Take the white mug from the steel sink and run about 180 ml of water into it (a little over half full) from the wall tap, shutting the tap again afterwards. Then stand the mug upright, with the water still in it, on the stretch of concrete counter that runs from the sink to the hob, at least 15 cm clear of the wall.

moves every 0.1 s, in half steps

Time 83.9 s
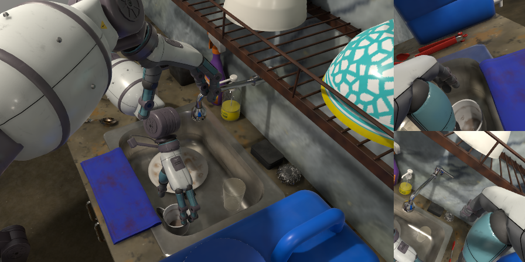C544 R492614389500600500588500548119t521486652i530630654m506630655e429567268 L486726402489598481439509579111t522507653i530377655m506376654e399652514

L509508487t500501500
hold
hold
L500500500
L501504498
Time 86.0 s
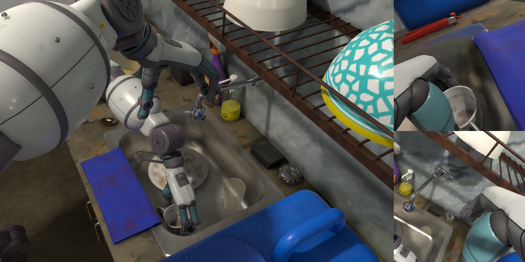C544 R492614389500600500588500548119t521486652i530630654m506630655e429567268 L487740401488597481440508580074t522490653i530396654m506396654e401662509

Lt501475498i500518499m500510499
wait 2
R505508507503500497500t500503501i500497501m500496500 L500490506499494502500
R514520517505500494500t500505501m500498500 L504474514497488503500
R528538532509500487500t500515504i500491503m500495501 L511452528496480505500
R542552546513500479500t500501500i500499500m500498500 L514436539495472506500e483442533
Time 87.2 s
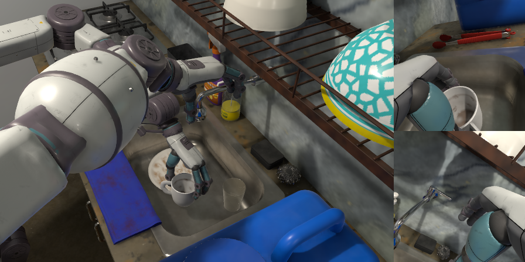C544 R513632411529594520581465546096t521501655i530616655m506617655e441569278 L494720418491595470412507547073t521490653i530397655m506397654e394644520

R573536575520494470500i500491500m500490500 L525462569494464508500e476456525
R575530575520492470500t500502498i500491500m500490500 L524468570494464508500e475462523
R578526575519492472500t500505499i500497500m500495500 L527466570495464506500e477468520
R580520576518492473500t500509500i500496500m500495500 L527468570495466506500e475466520
R580518576516494475500t500510500i500496500m500495500 L524470570495466506500
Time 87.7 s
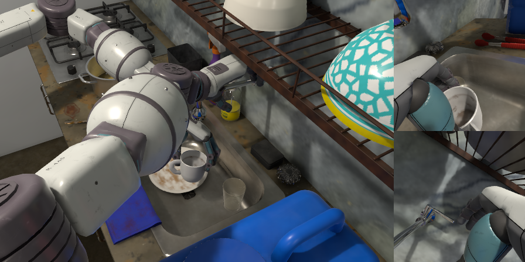C544 R533639431547581535568441544077t522509653i530607655m506606655e458581290 L501712435496592462402503518073t521490653i530397655m506397654e388634526

R578512575515494473500t500511500i500493500m500492500 L522472564495468506500
R577512573512494476500t500510500i500491500m500495500 L517476551496474505500
R567510563511494481500t500510500i500490500m500494500 L511486530497484503500
R552508550510494485500t500503500i500495500m500495500 L505492512t503475498
R532504527506496490500t500502500i500495500m500495500
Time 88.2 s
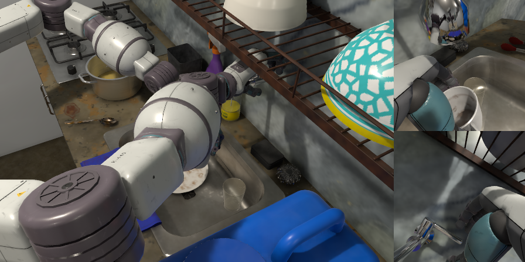C544 R550641447557570544556428542055t522521653i530595655m506597655e470594304 L504708444499591459400500502073t522490653i530397655m506397654e385631528

R514500512t500502500m500495500 L498496499
Rt500507499i500493499m500497499
Rt501518497i500487497m500494498
Rt500501500i500501500m500499500
Ri500505501
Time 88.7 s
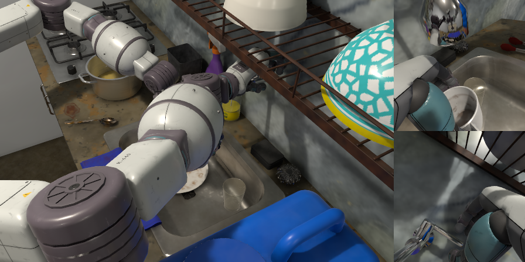C544 R551641448558569544554427542039t522530652i530588654m506591654e471596305 L504707444500591459400500502073t522490653i530397655m506397654e385631529

Ri500507501
Ri500502500
R500496497
Rt500499500
hold
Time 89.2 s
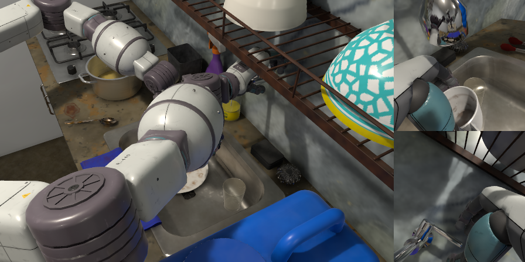C544 R551641447558568544554427542048t522524653i530592654m506592654e471596305 L504707444499591459400500502073t522490653i530397655m506397654e385631529

hold
R503502503
R513506509
R525512514
R532524514
R531534513
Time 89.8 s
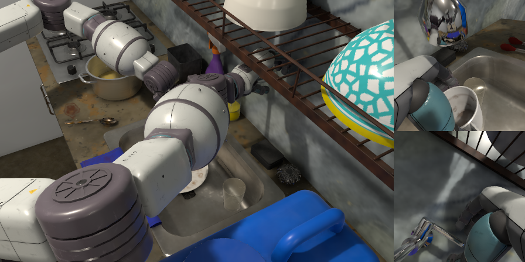C544 R555643449558569544554427542048t521524653i530592654m506592654e472597308 L504707444500591459400500502073t522490653i530397655m506397654e385631528

R519540508
R506538502
R490524494501502498500
R479510487501504498500
R474500488501508498500 Lt501475498i498517499m501509499
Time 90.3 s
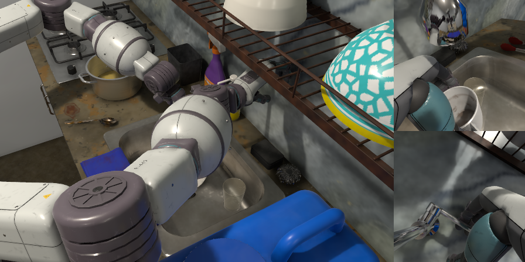C544 R556650449559568544555427541049t521524653i530594655m506592654e474602309 L504708444499591459400500502073t522490653i530397655m506397654e385631529

R472500489500510500500
R467498490500512500500i500495500
R465496489500512500500i500493499
R462496492498514499500i500492499
R465498494498514499500i500491499
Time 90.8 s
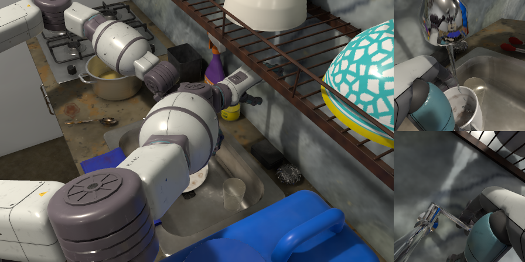C544 R550650447563569537559427535050t521524653i530597655m506592654e474600309 L504708444499591459400500502073t522490653i529397655m506397655e385631529

R466498497498512499500i500490499e498484514
R473496498500510497500e498486512
R484484497504506493500i501489499
R495470503505502488500
R488446526509498484500i501491499
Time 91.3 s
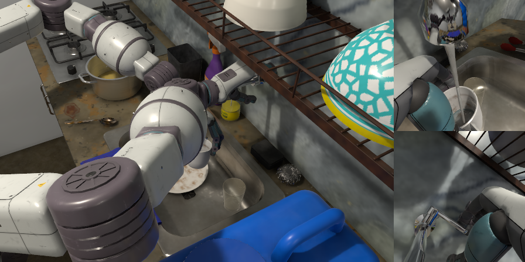C544 R546648446568566533559425529047t522524653i530590655m506592654e473598312 L504708444499591459400500502073t522490653i529397655m506397655e385631529

R476434550510498479500
R476438543508500481500i500499500
R492454519506500487500i499506501
R504476498i499507501
hold
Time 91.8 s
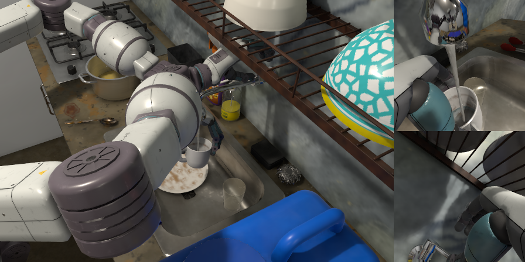C544 R543635453575555537549416524047t522524653i530590655m506592654e474596316 L504708444499591459400500502073t522490653i529397655m506397655e385631529

hold
R497500503
hold
hold
hold
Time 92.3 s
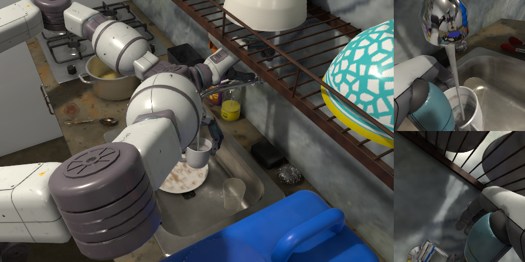C544 R543634453575555538549416524048t522524653i530592655m506592654e474596316 L504708444499591459400500502073t522490653i529397655m506397655e385631529

hold
hold
hold
hold
hold
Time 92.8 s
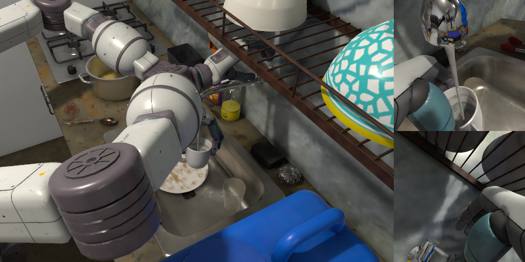C544 R543635453575555538549416524048t522524653i530592655m506592654e474596316 L504708444499591459400500502073t522490653i529397655m506397655e385631529

hold
hold
hold
hold
hold
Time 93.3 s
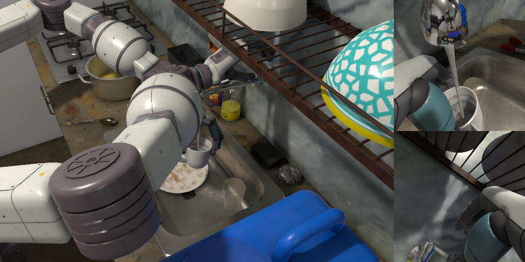C544 R543635453575555538549416524048t522524653i530592655m506592654e474596316 L504708444499591459400500502073t522490653i529397655m506397655e385631529

hold
hold
hold
Lt500475497i500517498
hold
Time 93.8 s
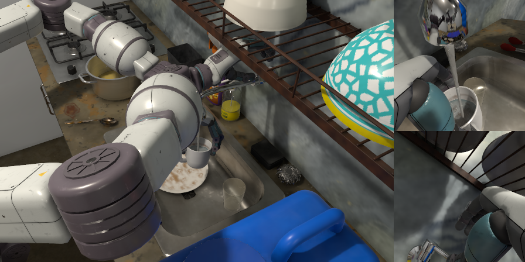C544 R543635453575555538549416524048t522524653i530592655m506592654e474596316 L504708444499591459400500502073t522490653i529397655m506397655e385631529

hold
hold
hold
Lt503474498i499515498
hold
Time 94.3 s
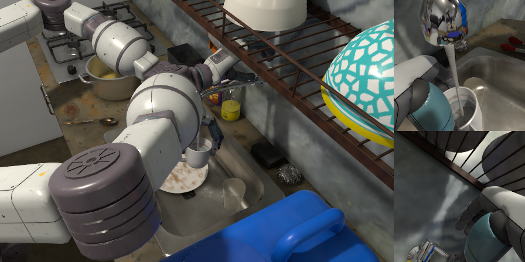C544 R543635453575555538549416524048t522524653i530592655m506592654e474596316 L504708444499591459400500502074t520491653i530397655m506397655e385631529

hold
hold
R508498497
R517498496
R525500492500494500500
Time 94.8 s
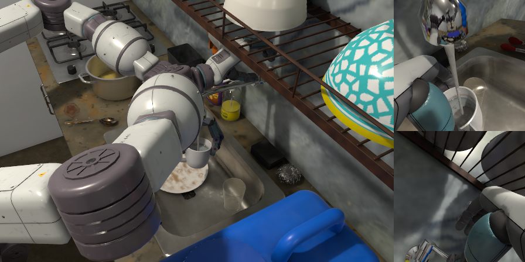C544 R545634453575555537549416524048t522524653i530592655m506592654e474596316 L504708444499591459400500502074t521491653i529397654m506397655e385631529

R526502494500490500500
R529500491501488498500
R535502493501486498500t497502500
R538504496500486497500t496504500
R539504497498486499500
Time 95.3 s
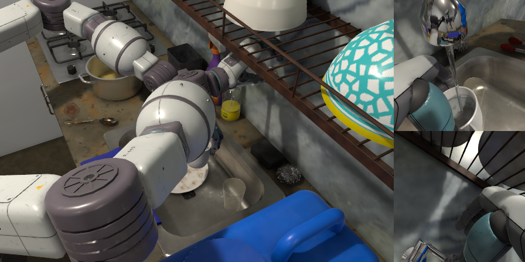C544 R551634452570555545546416529050t524521654i530592655m506592654e474599311 L504707444500591459400500502074t521491653i529397654m506397655e385631529

R537502500501486498500t495504499
R536502501501488498500t495504499
R535502506501492498500t495505499
R532500512t494505499
R523500510t494505499 Lt504474498m500508498
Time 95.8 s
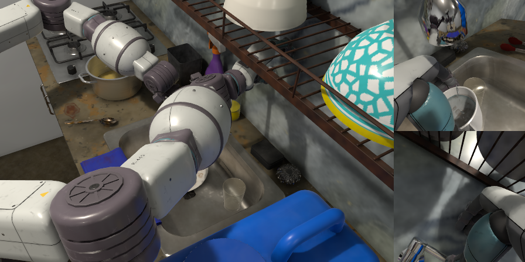C544 R557634454566555551544417533052t523520653i530592655m506592654e474601310 L504707444500591460400500502074t521491653i529397654m506397655e385631529

Rt494508499
Rt494511499
R517506501t494512499
Rt495513499
R508506497t495514499 L499496510502496501500e495488503
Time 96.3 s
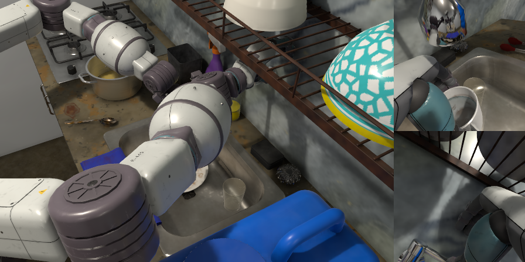C544 R557634454565556551545417533053t522518653i530592655m506592654e474601311 L503707444500591460400500502073t522491653i529397654m506398654e385631529

R492506485t495515499 L493490520502492501500e488480508
R469504468t495514499 L483478538503488500500e470472519
R442498451498500499500t495511499 L471468552504484501500e455464528
R427494438t501499500 L461454564507480501500
R425494431497500503500t504492501 L456452570507476501500t501473498
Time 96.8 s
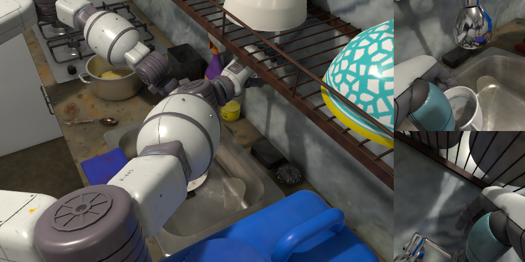C544 R548634445566556550544417533038t517533652i530592655m506592654e471601300 L499702454504593463400500490073t523491653i529397654m506398654e377624534

R433502427495500506500t504491501 L456456576507476501500e436468535
R439504427494498508500 L459464578509476502500e436468529
R440504425494498508500t501497500 L458468580509476502500e438470526
R440502422494500508500 L455472580509476502500e438482526
R445502429494500508500 L453478583509476502500e437484525
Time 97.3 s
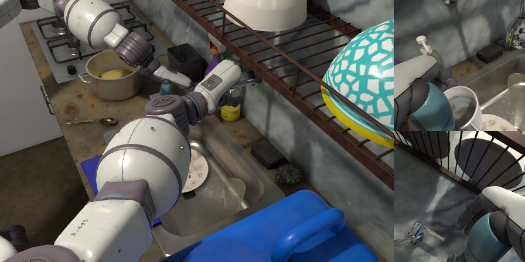C544 R532635426563561548548421537047t521524653i530592655m506592654e461601279 L488693474511595470405501469073t522491653i529397654m506397654e360618541

R454498443495500506500 L453482583507478501500e435486524
R470504464 L453492583507478501500e436494522
R487500484 L454492584507478501500e438500520
L453498583509480502500e440498517
R500498500499500502500 L454496584507480501500e439498516
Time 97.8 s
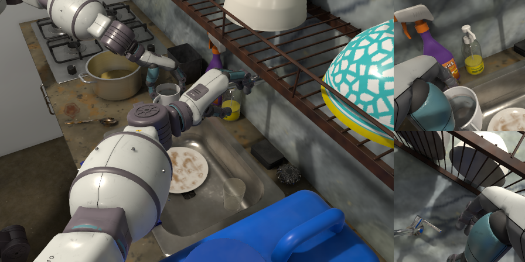C544 R525635418562564547550423539048t521524653i530592655m506592654e455603270 L477691496516596479413504451073t522491653i529397654m506397654e344617547

L451500582507480501500e440504515
L453500583507478501500e441504513
L456516573506480502500e455508509
L468536556506486502500
L480548536504492501500
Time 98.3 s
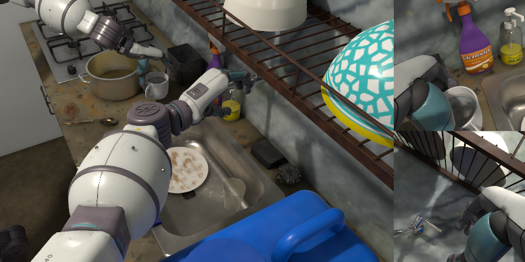C544 R525635418561564546551423539048t521524653i530592655m506592654e455603270 L466694515518597487422506438073t522491653i529397654m506397654e331619550

R501502498 L490548518
L496536507500498500500
L498524499t500474498i500516499
L498512499
R500500500 L500504497
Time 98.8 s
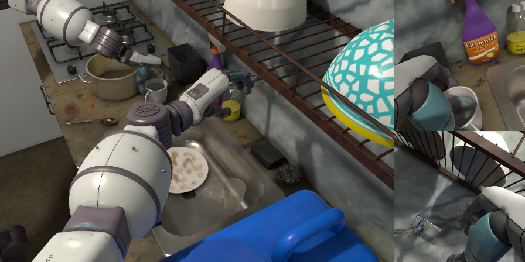C544 R525636418561564546551423539048t521524653i530592655m506592654e455603270 L464703517519598488423507436073t521491653i530397654m506397654e330624551

Le504494498
hold
hold
hold
hold
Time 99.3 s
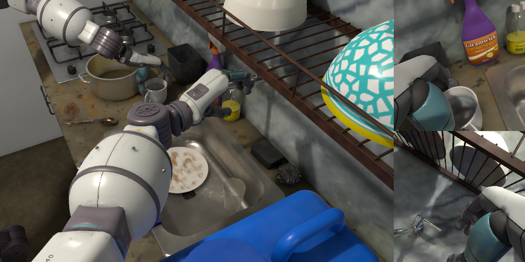C544 R525636418561564546551423539048t521524653i530592655m506592654e455603270 L464703517519598488423507436073t521491653i530397654m506397654e330623551

hold
hold
hold
L500498500
hold
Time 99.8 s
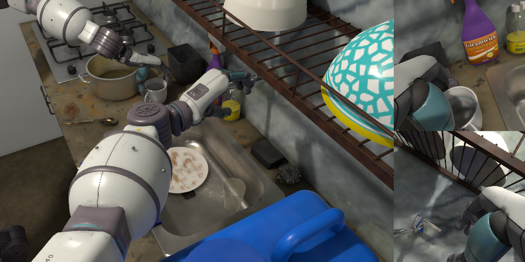C544 R525636418561564546551423539048t521524653i530592655m506592654e455603270 L464703517518598488423507436073t521491653i530397654m506397654e330623551

Lt502474498
hold
L500498500
hold
hold
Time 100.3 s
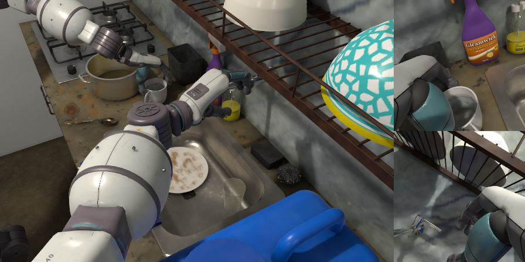C544 R525636418561564546551423539048t521524653i530592655m506592654e455603270 L464703517518598488423507436073t521491653i530397654m506397654e330623551

hold
L500500500t502481499i499511499m500506499
Lt500495500i500503500m500502500
Lt500501500i500499500m500499500
hold
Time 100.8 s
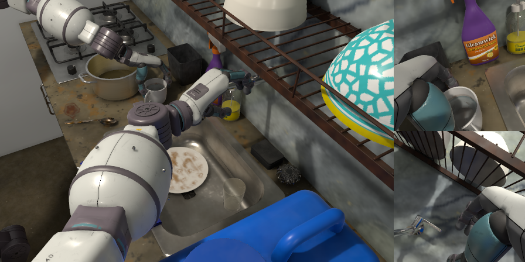C544 R525636418561564546551423539048t521524653i530592655m506592654e455603270 L464703517519598488423507436076t521493653i530397654m506397654e330623551

Li500499500m500499500
Lt500499500i500499500m500499500
Lt500502500i500496500m500496500
Lt500506500i500492500m500492500
Lt500506500m500492500
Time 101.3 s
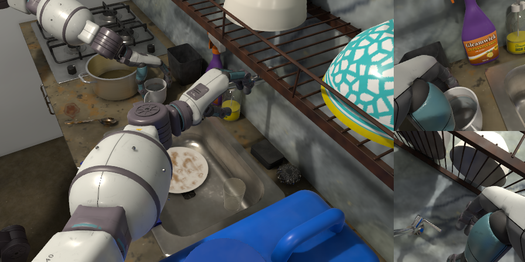C544 R525636418561564546551423539048t521524653i530592655m506592654e455603270 L464703517518598488423507436083t521496653i530392655m506392654e330623551

Lt500503500
L500498500i500498500
L500486500t500502500i500495500m500495500
L502472501t500506500i500492500m500492500
L502454501t500507500i500491500m500491500
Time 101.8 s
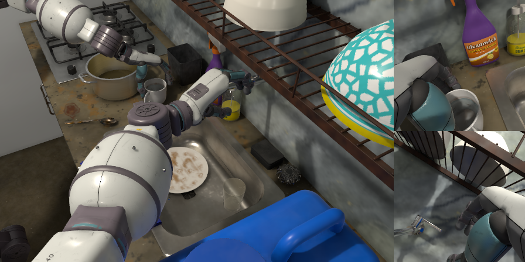C544 R525636418561564546551423539048t521524653i530592655m506592654e455603270 L464700517518598488423507436098t521502653i530383655m506384654e330622551

L498438499e493470496
L491418495e485460495
L479404487
L457404476
R499500502 L436416467
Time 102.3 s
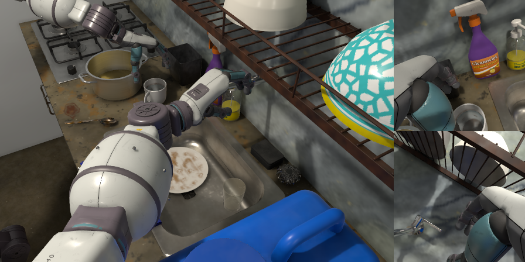C544 R525636418561564546551423539048t521524653i530592655m506592654e455603270 L460680515519597488423507436109t521507653i530377655m506378654e324615551

L424430459e440476499
L423440458
L436454464
R501500498 L454470474
L478486486
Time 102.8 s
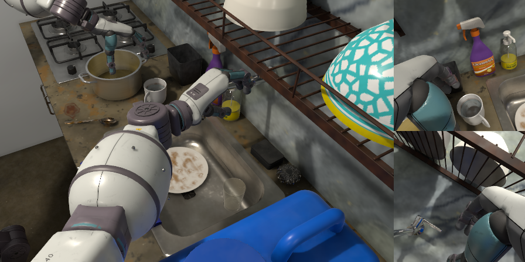C544 R525635418561564546551423539048t521524653i530592655m506592654e455603271 L444666506519597488423507436109t521507653i530378655m506378654e310612551

hold
hold
hold
hold
hold
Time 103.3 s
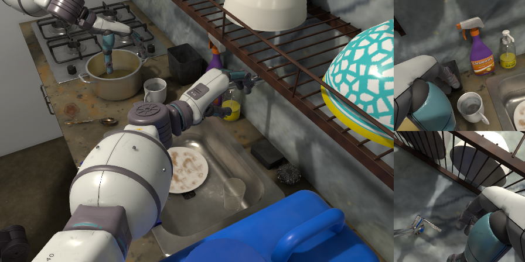C544 R525636418561564546551423539048t521524653i530592655m506592654e455603271 L443666505518598488423507436109t521507653i530377655m506378654e310611550

L500500500
R500500500
hold
hold
hold
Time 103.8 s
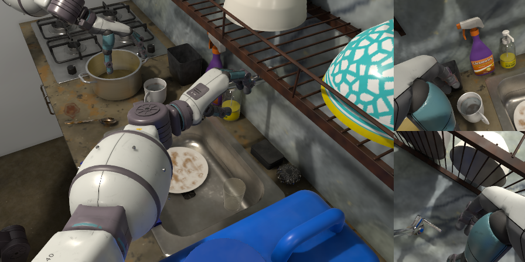C544 R525636418561564546551423539048t521524653i530592655m506592654e455603271 L443666505518598488423506436109t521507653i530377655m506378654e310611550

hold
hold
hold
hold
hold
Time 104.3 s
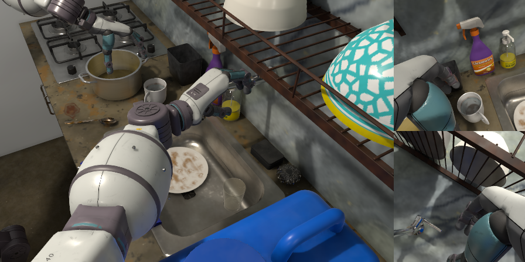C544 R525636418561564546551423539048t521524653i530592655m506592654e455603271 L443666505518598488423506436109t521507653i530377655m506378654e310611550

done
